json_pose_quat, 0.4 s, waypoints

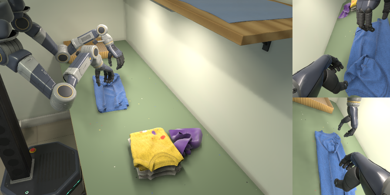R 468 -50 887, -9 -8 -99, 72 68 -12, 42, tips 15 18 124, 21 75 125, 4 75 125, -12 76 122, -27 77 110. L 572 157 877, -8 9 -99, -68 73 12, 40, tips 15 -19 124, 21 -74 125, 4 -74 126, -13 -75 122, -28 -76 109. Base. Camera 370 -1225 1563, 24 79 -56, 96 -28 1
{"right": {"position": [0.468, -0.050, 0.887], "rotation": [0.026, -0.394, -0.917, 0.054], "gripper": 0.042, "thumb": [0.015, 0.018, 0.124], "index": [0.021, 0.075, 0.125], "middle": [0.004, 0.075, 0.125], "ring": [-0.012, 0.076, 0.122], "little": [-0.027, 0.077, 0.110]}, "left": {"position": [0.572, 0.157, 0.877], "rotation": [0.021, 0.365, -0.929, -0.055], "gripper": 0.040, "thumb": [0.015, -0.019, 0.124], "index": [0.021, -0.074, 0.125], "middle": [0.004, -0.074, 0.126], "ring": [-0.013, -0.075, 0.122], "little": [-0.028, -0.076, 0.109]}, "base": [0.000, 0.000, 0.000]}

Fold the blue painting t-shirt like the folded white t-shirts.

{"right": {"position": [0.448, 0.109, 0.885], "rotation": [0.007, -0.176, -0.984, 0.015], "middle": [0.004, 0.076, 0.125], "ring": [-0.012, 0.076, 0.121], "little": [-0.027, 0.077, 0.109]}, "left": {"position": [0.584, 0.208, 0.878], "rotation": [0.003, 0.165, -0.986, -0.018]}}
